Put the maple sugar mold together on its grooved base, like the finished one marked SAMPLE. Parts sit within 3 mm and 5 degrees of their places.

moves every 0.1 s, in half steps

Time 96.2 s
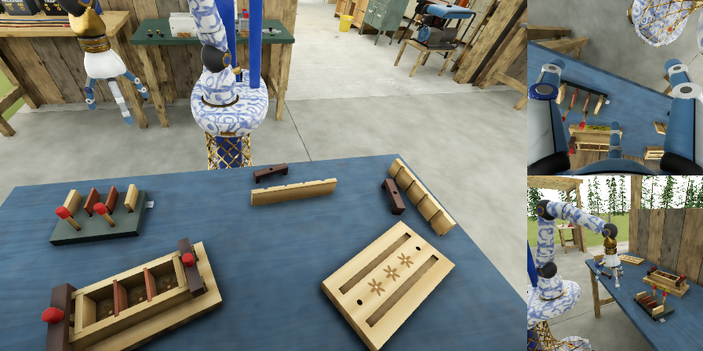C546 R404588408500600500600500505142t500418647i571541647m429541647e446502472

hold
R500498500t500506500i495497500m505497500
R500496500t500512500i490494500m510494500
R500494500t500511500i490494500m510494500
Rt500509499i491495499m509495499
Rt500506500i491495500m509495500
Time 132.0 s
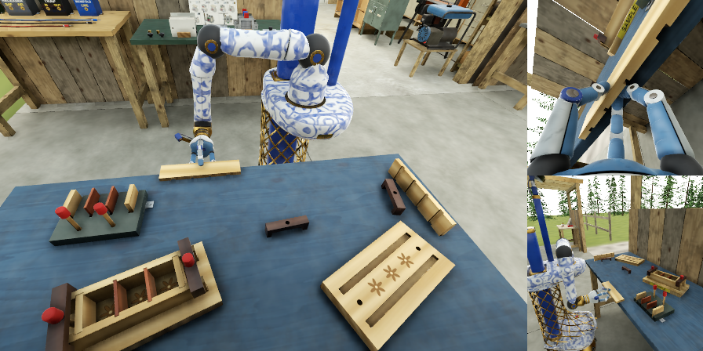C546 R453641402516499401499600499008t500483647i507507644m494507644e462562464

R500498500
R500488500t500517491i495488494m505487494
R499476502i496488495m504487495e503476492
R499464502t500516492i490491493m510491492
R501458498
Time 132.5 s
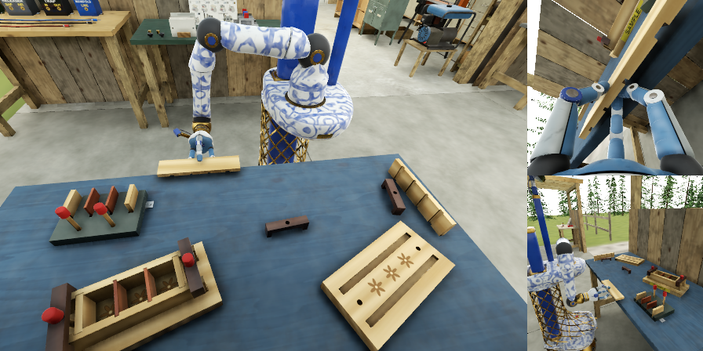C546 R453635402516500401499600500008t500483647i507507644m495507644e463557463

R501458498504498501500
R501460496510498502500
R502466494520500502500
R501474491531500505500
R502478490539500508500
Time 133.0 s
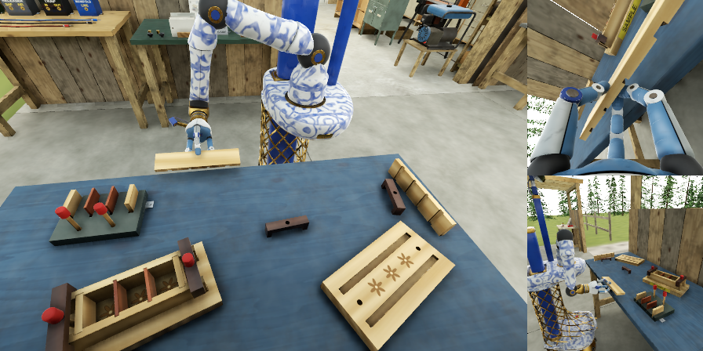C546 R453626401516520403496598519008t500483647i507507644m495508644e468539459

R502480490541500507500
R502480490541498507500m509489493
R502480487544498507500
R502480487544500507500
R502480487543500508500
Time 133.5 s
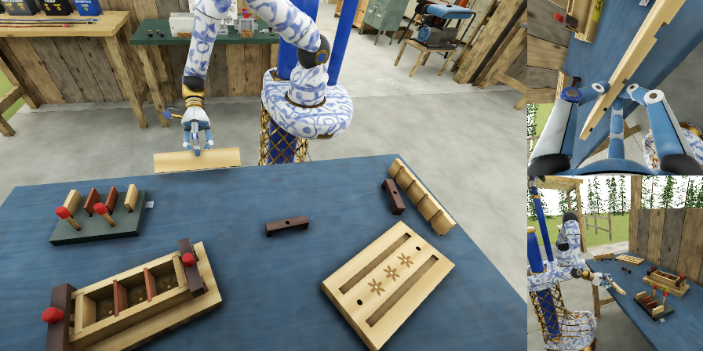C546 R454622398514558419490582557008t500483647i507507644m495508644e483517448

R502482487543500508500
R503482485544500507500
R503480485543498505500
R502480484541498507500
R502482484543500508500
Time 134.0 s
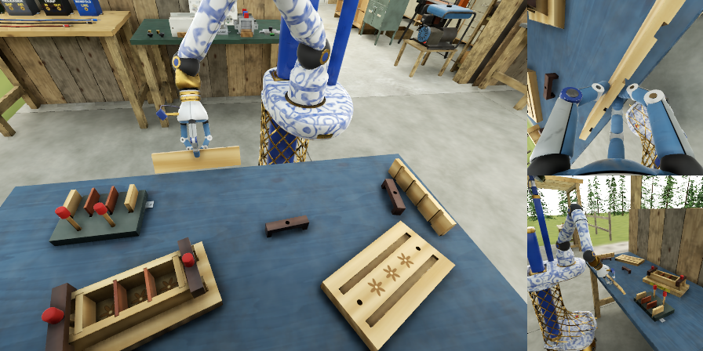C546 R455618395509586449486552584008t500483647i507507644m495507644e501505438

R503482482545500509500
R504484483543500508500
R503484482543500508500
R503486485543500508500
R503488485540500506500
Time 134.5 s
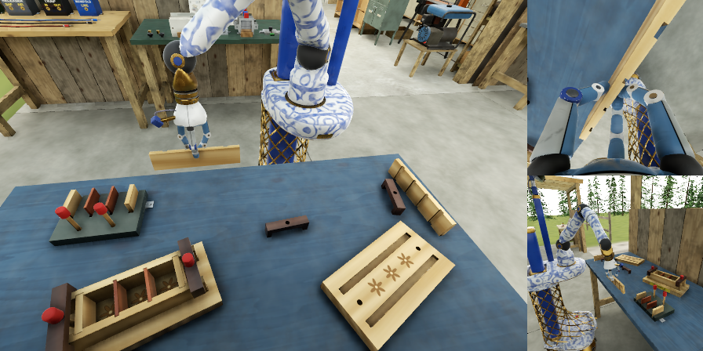C546 R455614392502599486484514598008t500483647i507507644m495507644e516505425

R502492490531500505500
R502496494522500503500
Ri491490493m508489493
R500498500
hold
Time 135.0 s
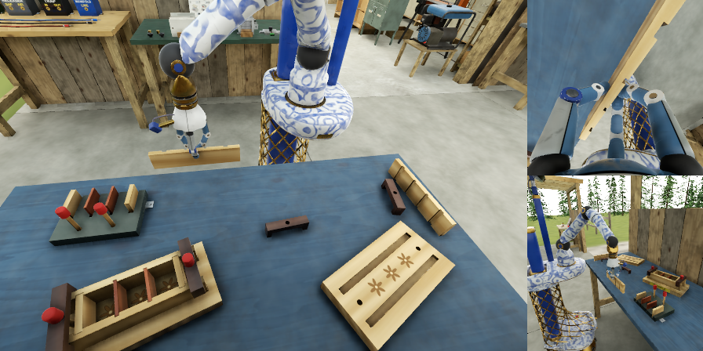C546 R455613391500600499484501599008t500483647i507507644m495507644e520509418

hold
hold
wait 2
R511492498502492501500
R528486495502482501500
R549484493502470501500
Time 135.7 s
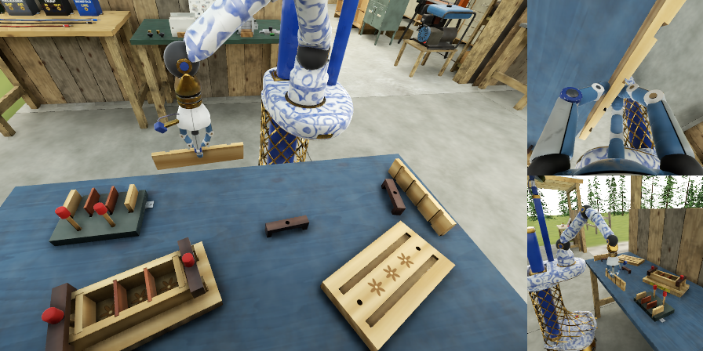C546 R459611390500600500474500597008t500483647i507507644m495507644e522507419

R569484489502456501500
R589486484503444500500
R603488482503434500500
R610490482503430500500
R612492483504430498500
